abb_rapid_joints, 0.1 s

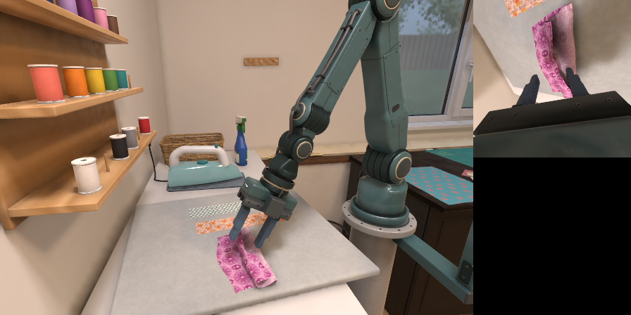R joints -18 14 140 4 -2 -80, 371 98 68, 47 7 -88, -87 -11 -47, 53. Camera 444 555 400, -11 -94 -31, -99 12 -2
MoveAbsJ [-17.9,14.0,139.8,4.3,-1.7,-80.3], vmax, fine, tool0;
g_MoveTo 52.5;

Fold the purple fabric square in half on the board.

MoveAbsJ [-15.9,6.4,138.6,1.3,5.6,-81.2], vmax, fine, tool0;
g_MoveTo 83.5;
